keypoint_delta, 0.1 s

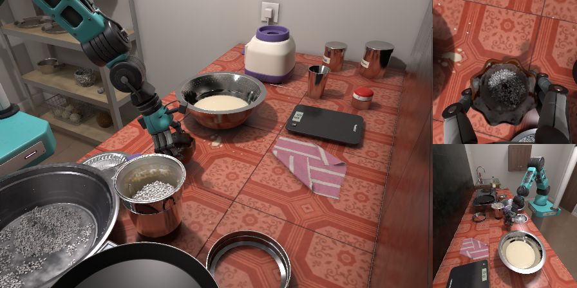R -110 505 662, 43 90 -8, -20 1 -98, 81, tips 0 -50 122, 19 41 123, 0 46 123, -19 41 123. Camera 571, -1 60 80, 100 2 0

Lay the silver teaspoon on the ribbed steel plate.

R535497469497500487503500515t500513501i500491500m500490500r500494500
